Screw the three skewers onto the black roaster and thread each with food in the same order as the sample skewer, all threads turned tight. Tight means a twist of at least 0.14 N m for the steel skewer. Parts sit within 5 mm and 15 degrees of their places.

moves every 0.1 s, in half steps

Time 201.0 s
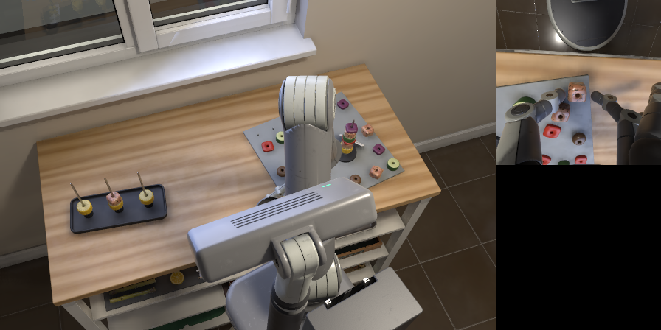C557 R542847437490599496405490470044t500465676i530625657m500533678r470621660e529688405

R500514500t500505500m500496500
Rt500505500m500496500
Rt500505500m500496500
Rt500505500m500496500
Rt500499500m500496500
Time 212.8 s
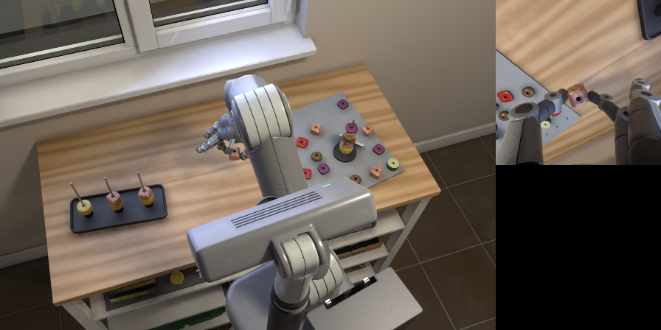C557 R485822469491600503405490531032t500470675i530602674m500526678r470599675e505686395

R371470499e449512482
R371470493501498502500e453512483
R373470485
R373472479499498502500
R372472475
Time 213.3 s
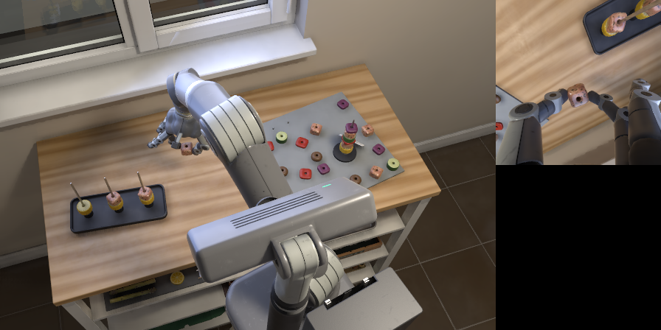C557 R449813467490599503405490529032t500470675i530602674m500526678r470599675e492690390

R374472467
R378472462
R380472454
R381472450e452524472
R383474444
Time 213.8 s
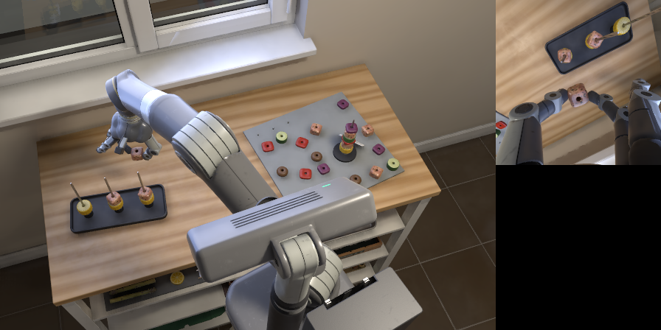C557 R418806457490599503405490529032t500470675i530602674m500526678r470599675e479696384

R384474439
R387476435
R392478433
R404480434
R419482440
